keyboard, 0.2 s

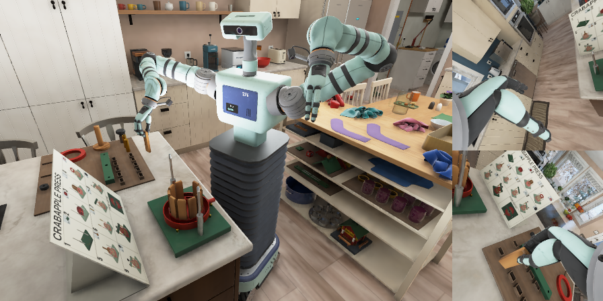R -341 449 942, 1 100 -1, -60 0 -80, 5, tips 13 32 106, 18 49 106, 3 48 106. L 219 221 611, 0 100 0, 24 0 97, 81, tips 13 10 103, 18 -89 104, 3 -90 105. Base. Camera 644, 0 49 87, 100 -1 0

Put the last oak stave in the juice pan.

R> d39 r12 s26 q5 x5
